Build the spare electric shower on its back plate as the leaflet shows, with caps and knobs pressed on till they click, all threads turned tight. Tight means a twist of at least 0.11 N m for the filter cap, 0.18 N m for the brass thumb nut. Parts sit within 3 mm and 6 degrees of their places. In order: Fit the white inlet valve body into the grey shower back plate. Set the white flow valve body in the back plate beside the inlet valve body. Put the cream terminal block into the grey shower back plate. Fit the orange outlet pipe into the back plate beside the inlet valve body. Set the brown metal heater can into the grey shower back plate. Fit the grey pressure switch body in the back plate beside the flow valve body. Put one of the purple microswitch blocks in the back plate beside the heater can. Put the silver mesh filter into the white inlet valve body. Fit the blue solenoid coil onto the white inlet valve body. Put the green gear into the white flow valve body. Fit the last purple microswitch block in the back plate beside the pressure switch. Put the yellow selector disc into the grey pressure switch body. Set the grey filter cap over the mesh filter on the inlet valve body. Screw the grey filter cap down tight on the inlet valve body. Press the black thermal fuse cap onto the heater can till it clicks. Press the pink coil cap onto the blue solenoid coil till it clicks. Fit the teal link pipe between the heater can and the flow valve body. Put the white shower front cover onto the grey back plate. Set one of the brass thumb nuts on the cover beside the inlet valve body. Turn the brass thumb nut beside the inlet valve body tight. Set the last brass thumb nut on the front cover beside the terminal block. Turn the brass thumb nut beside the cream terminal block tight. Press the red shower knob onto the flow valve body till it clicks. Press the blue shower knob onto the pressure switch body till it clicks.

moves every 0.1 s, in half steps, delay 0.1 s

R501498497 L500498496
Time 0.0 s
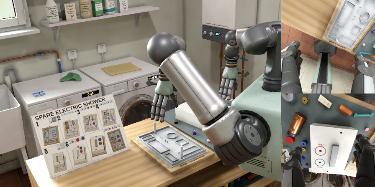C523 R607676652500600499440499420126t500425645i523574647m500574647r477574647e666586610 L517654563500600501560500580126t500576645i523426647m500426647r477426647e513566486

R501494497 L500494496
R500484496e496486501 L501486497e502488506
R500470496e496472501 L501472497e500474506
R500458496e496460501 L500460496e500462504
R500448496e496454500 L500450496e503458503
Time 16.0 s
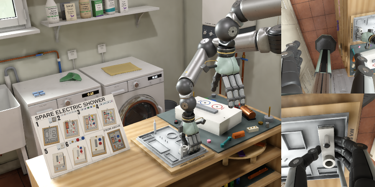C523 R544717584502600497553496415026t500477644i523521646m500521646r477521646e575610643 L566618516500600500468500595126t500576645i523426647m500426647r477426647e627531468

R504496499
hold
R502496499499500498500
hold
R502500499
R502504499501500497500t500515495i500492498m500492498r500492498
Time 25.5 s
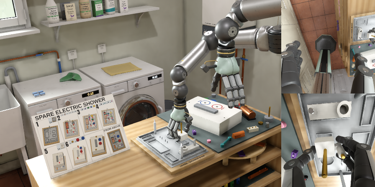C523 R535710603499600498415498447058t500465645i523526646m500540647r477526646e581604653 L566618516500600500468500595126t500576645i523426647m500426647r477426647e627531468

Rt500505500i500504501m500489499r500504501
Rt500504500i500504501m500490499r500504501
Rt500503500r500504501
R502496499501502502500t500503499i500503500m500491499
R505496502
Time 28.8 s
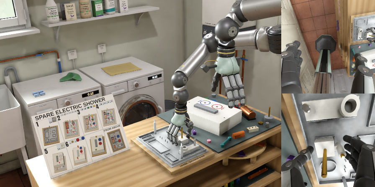C523 R536715604498600497415497448075t500454645i523544647m500547647r477544646e582607653 L566618516500600500468500595126t500576645i523426647m500426647r477426647e627531468

R505424502e504468511
R514404508t500501500i500499500m500499500r500498501e512456521
R533402526502504499500t500505500i500495500m500497500r500494501e531460538
R552414547502508499500t500508500i500492500m500493500r500491501
R569438566499510498500t500511500i500489500m500490500r500489500
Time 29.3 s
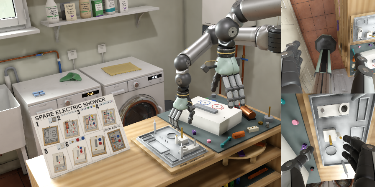C523 R540693609498600498414497450070t500456645i523542647m500544647r477541647e587598660 L566618516500600500468500595126t500576645i523426647m500426647r477426647e627531468

R582466576499510498500t500512500i500488500m500488500r500488500
R590484582501510497500t500512500i500488500m500488500r500489500
R589494580501510497500t500505500i500495500m500489500r500494500
R589498580501512497500t500505500i500495500m500494500r500495500
R588498581502512499500t500502499i500498499m500499499r500498499
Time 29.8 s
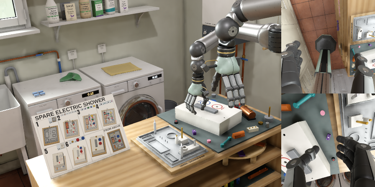C523 R560686628498600498410498457043t500469645i523528647m500530647r477527647e612594677 L566618516500600500468500595126t500576645i523426647m500426647r477426647e627531468

R588498581500510500500t500508498i500495499m500498499r500495499
R591496584500510500500t500502500i500498500r500499500e615464521 Le498500505
R592496585501512497500t500504500i500498500m500497500r500498500
R591496584501512497500t500511497i500494499m500493499r500495499
R589496580500510500500t500500501i500501500m500499500r500501500
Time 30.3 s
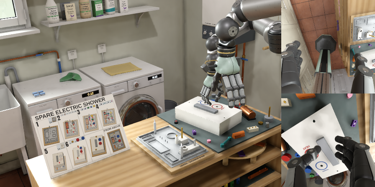C523 R585686653499600499405499468034t500474645i523525647m500525646r477524647e644587684 L566618516500600500468500595126t500576645i523426647m500426647r477426647e627531468

R590496582500510500500t500498500i500501500e608474486
R588498582502512499500e599480480
R588500582502512499500e589480475
R587502579502510499500e578482473
R578506573500510500500e559486476
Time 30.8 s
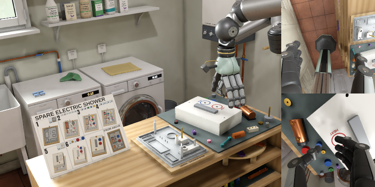C523 R609686676499600500402499478033t500474644i523524646m500524646r477525647e673580680 L566618516500600500468500595126t500576645i523426647m500426647r477426647e627531468

R564520557500508500500e539498483
R544530539502506499500e519508493
R521520518
R508506504
R502498499500500500500
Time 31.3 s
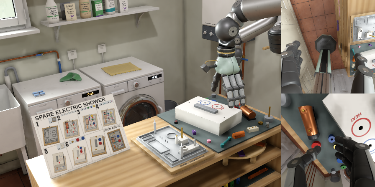C523 R621691688500600500401500483033t500473644i523525646m500525646r477525647e683579676 L566618516500600500468500595126t500576645i523426647m500426647r477426647e627531469

hold
R503498497
hold
hold
hold
R502500499
